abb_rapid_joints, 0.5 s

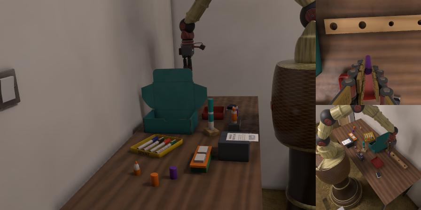R joints 27 30 31 78 0 41 -24, 603 -295 203, 1 -1 -100, -6 -100 1, 13. Torso joints 366. Base. Camera 354 1453 531, 23 -94 -26, -97 -22 -7
MoveAbsJ [27.4,30.1,30.6,77.5,0.1,40.6,-24.0], vmax, fine, tool0;
g_MoveTo 12.8;
Set_torso [366.4];
Set_base [0.0,0.0,0.0];

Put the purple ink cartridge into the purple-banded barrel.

MoveAbsJ [23.7,14.3,36.5,95.2,0.4,33.4,-20.6], vmax, fine, tool0;
g_MoveTo 9.6;
Set_base [0.2,0.0,0.0];
